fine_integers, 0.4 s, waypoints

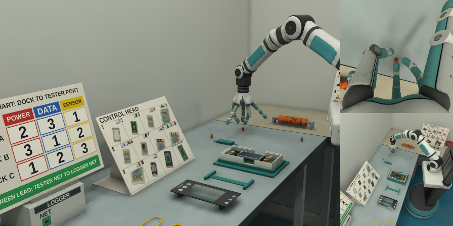R 555 -416 71, 0 1 -100, 68 -73 -1, 30, tips 0 -23 147, 111 -36 131, 13 19 146, -14 19 146, -113 -37 129. Base. Camera 243 1524 616, 33 -91 -25, -94 -34 -3
55547,-41593,7063,-29144,-11431,-67,2962,0,-2256,14680,11141,-3605,13059,1312,1857,14640,-1365,1867,14637,-11277,-3652,12906,0,0,0

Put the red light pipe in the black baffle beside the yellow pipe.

55943,-47076,4410,-29686,-10360,18,2974,0,-2256,14608,11207,-3660,13019,1312,1872,14637,-1307,1880,14640,-11200,-3677,12981,5,26,0
